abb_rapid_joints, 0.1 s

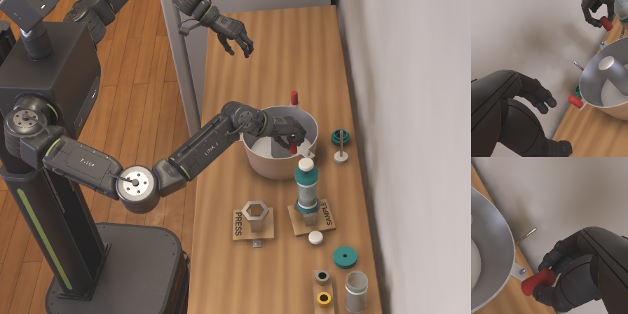R joints 73 21 -68 77 48 -56 20, 675 -18 983, 25 2 -97, 81 55 22, 14, tips 13 26 104, 20 53 105, 5 52 105, -9 36 47, -18 35 43. L joints 111 77 -104 131 59 -54 43, 497 249 1063, 29 3 -96, -90 35 -26, 42, tips 12 -12 104, 20 -66 105, 5 -67 105, -9 -34 55, -18 -33 50. Torso joints 708. Camera 871 -1217 2223, -20 66 -72, 98 18 -10
T_ROB_R: MoveAbsJ [72.5,20.7,-67.8,77.3,47.5,-56.0,20.4], vmax, fine, tool0;
T_ROB_R: g_MoveTo 13.6;
T_ROB_R: Set_thumb [12.7,25.9,104.0];
T_ROB_R: Set_index [20.0,52.7,104.7];
T_ROB_R: Set_middle [5.0,51.5,104.6];
T_ROB_R: Set_ring [-9.0,36.2,46.8];
T_ROB_R: Set_little [-18.5,35.3,42.9];
T_ROB_L: MoveAbsJ [110.6,77.3,-103.6,130.7,58.7,-53.6,43.0], vmax, fine, tool0;
T_ROB_L: g_MoveTo 42.0;
T_ROB_L: Set_thumb [12.4,-12.0,104.3];
T_ROB_L: Set_index [19.9,-66.4,105.0];
T_ROB_L: Set_middle [5.1,-66.9,104.6];
T_ROB_L: Set_ring [-8.5,-34.1,55.2];
T_ROB_L: Set_little [-18.0,-32.7,49.9];
Set_torso [707.9];

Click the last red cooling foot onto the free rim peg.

T_ROB_R: MoveAbsJ [74.6,13.0,-67.8,63.6,49.6,-51.7,14.4], vmax, fine, tool0;
T_ROB_R: g_MoveTo 0.2;
T_ROB_R: Set_thumb [13.7,36.9,100.9];
T_ROB_R: Set_index [19.1,47.1,102.8];
T_ROB_R: Set_middle [4.8,47.1,102.9];
T_ROB_R: Set_ring [-9.2,36.5,46.5];
T_ROB_R: Set_little [-17.9,34.4,43.6];
T_ROB_L: MoveAbsJ [110.6,77.3,-103.6,130.7,58.7,-53.6,42.9], vmax, fine, tool0;
T_ROB_L: g_MoveTo 42.2;
T_ROB_L: Set_thumb [12.2,-12.4,104.2];
T_ROB_L: Set_index [20.3,-66.1,105.0];
T_ROB_L: Set_middle [4.9,-66.3,104.5];
T_ROB_L: Set_ring [-8.6,-34.0,55.3];
T_ROB_L: Set_little [-17.8,-32.9,49.9];
